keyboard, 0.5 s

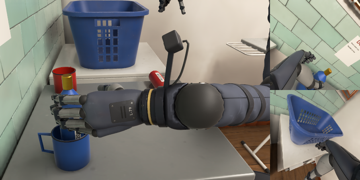R 168 144 1227, 0 100 0, -80 0 60, 96, tips 15 -12 123, 21 106 124, 4 106 125, -13 107 122, -28 104 102. L -99 208 450, -59 20 78, 80 -1 60, 78, tips 15 0 124, 21 -93 125, 4 -93 125, -13 -94 122, -28 -95 107. Camera 413, 1 40 92, 100 -1 0

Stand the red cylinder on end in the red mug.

R> r52 L> r53
